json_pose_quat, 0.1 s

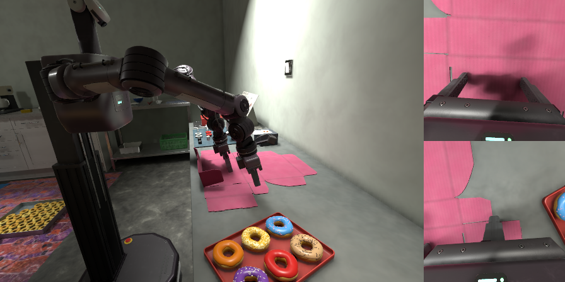R 634 -220 57, 26 2 -97, 1 -100 -1, 0. L 562 34 17, 25 0 -97, 1 -100 0, 110. Base. Camera 470 -850 431, 2 95 -31, 100 -4 -6
{"right": {"position": [0.634, -0.220, 0.057], "rotation": [0.008, -0.992, -0.004, -0.130], "gripper": 0.000}, "left": {"position": [0.562, 0.034, 0.017], "rotation": [0.000, -0.992, -0.003, -0.124], "gripper": 0.110}, "base": [0.000, 0.000, 0.000]}

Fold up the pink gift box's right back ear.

{"right": {"position": [0.648, -0.227, 0.045], "rotation": [0.001, -0.991, -0.003, -0.132]}, "left": {"position": [0.562, 0.035, 0.006], "rotation": [0.000, -0.993, -0.002, -0.122]}}
